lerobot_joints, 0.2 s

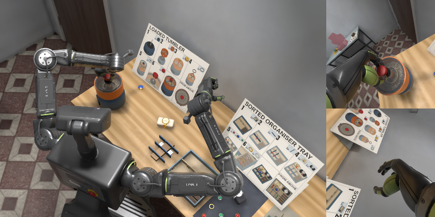R joints 128 70 -92 118 70 -70 -19, 499 -330 357, 64 -54 -55, 64 77 0, 46, tips 15 16 124, 24 77 125, 6 77 126, -10 40 66, -21 39 60. L joints 131 27 -125 101 96 -100 133, 481 221 193, 2 3 -100, -27 -96 -4, 29, tips 15 -25 124, 24 -68 125, 6 -69 124, -10 -43 56, -22 -42 51. Torso joints 318. Base. Camera -410 -533 1522, 51 26 -82, 44 -90 -1
{"right_j1.pos": 128.4, "right_j2.pos": 70.1, "right_j3.pos": -92.1, "right_j4.pos": 117.6, "right_j5.pos": 70.4, "right_j6.pos": -69.8, "right_j7.pos": -18.8, "right_grip.pos": 48, "right_thumb_x.pos": 14.8, "right_thumb_y.pos": 16.5, "right_thumb_z.pos": 124.3, "right_index_x.pos": 23.9, "right_index_y.pos": 77.2, "right_index_z.pos": 125.3, "right_middle_x.pos": 6.2, "right_middle_y.pos": 77.1, "right_middle_z.pos": 125.6, "right_ring_x.pos": -9.8, "right_ring_y.pos": 40.4, "right_ring_z.pos": 66.1, "right_little_x.pos": -21.3, "right_little_y.pos": 38.6, "right_little_z.pos": 59.9, "left_j1.pos": 131.3, "left_j2.pos": 27.1, "left_j3.pos": -124.8, "left_j4.pos": 100.7, "left_j5.pos": 95.6, "left_j6.pos": -99.8, "left_j7.pos": 133.4, "left_grip.pos": 30, "left_thumb_x.pos": 15.0, "left_thumb_y.pos": -24.7, "left_thumb_z.pos": 124.2, "left_index_x.pos": 24.1, "left_index_y.pos": -68.2, "left_index_z.pos": 124.9, "left_middle_x.pos": 6.1, "left_middle_y.pos": -68.6, "left_middle_z.pos": 124.5, "left_ring_x.pos": -10.1, "left_ring_y.pos": -43.0, "left_ring_z.pos": 55.9, "left_little_x.pos": -22.1, "left_little_y.pos": -42.2, "left_little_z.pos": 50.9, "t1.pos": 317.6, "forward.pos": 0.0, "left.pos": 0.0, "turn_left.pos": 0.0}

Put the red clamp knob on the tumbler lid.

{"right_j1.pos": 128.4, "right_j2.pos": 70.2, "right_j3.pos": -92.1, "right_j4.pos": 117.7, "right_j5.pos": 70.3, "right_j6.pos": -69.8, "right_j7.pos": -18.8, "right_grip.pos": 47, "right_thumb_x.pos": 15.4, "right_thumb_y.pos": 16.3, "right_thumb_z.pos": 125.1, "right_index_x.pos": 23.9, "right_index_y.pos": 77.7, "right_index_z.pos": 125.3, "right_middle_x.pos": 6.1, "right_middle_y.pos": 77.1, "right_middle_z.pos": 125.6, "right_ring_x.pos": -9.8, "right_ring_y.pos": 40.4, "right_ring_z.pos": 65.9, "right_little_x.pos": -20.9, "right_little_y.pos": 39.1, "right_little_z.pos": 59.5, "left_j1.pos": 133.9, "left_j2.pos": 36.8, "left_j3.pos": -123.8, "left_j4.pos": 112.6, "left_j5.pos": 83.4, "left_j6.pos": -88.1, "left_j7.pos": 112.9, "left_grip.pos": 14, "left_thumb_x.pos": 16.0, "left_thumb_y.pos": -41.0, "left_thumb_z.pos": 119.8, "left_index_x.pos": 22.7, "left_index_y.pos": -60.1, "left_index_z.pos": 123.0, "left_middle_x.pos": 6.1, "left_middle_y.pos": -62.5, "left_middle_z.pos": 122.2, "left_ring_x.pos": -10.2, "left_ring_y.pos": -43.3, "left_ring_z.pos": 55.8, "left_little_x.pos": -21.7, "left_little_y.pos": -42.2, "left_little_z.pos": 50.8, "t1.pos": 318.0, "forward.pos": 0.1, "left.pos": 0.0, "turn_left.pos": 0.0}
